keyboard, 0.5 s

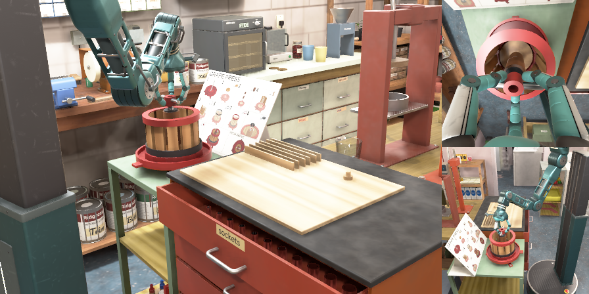R -165 340 1499, -3 100 3, 7 3 -100, 34, tips 0 -26 152, 20 11 152, -24 14 152. Base. Camera 481, -1 32 95, 100 4 0

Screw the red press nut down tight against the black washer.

> z58 thumb 0 -29 0 index 29 17 0 middle -24 14 0
